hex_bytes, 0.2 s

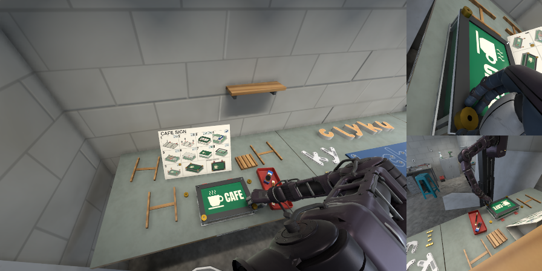R 246 709 281, -1 100 1, -97 -1 25, 27, tips 12 19 104, 20 59 105, 4 59 105, -8 34 51, -18 34 46. Base. Head -28 42. Camera 1606, 0 67 74, 100 0 0

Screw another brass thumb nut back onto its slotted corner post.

8097FD80380D80D364A918008008008008008008008008008008008007F480C7FE800800800800800
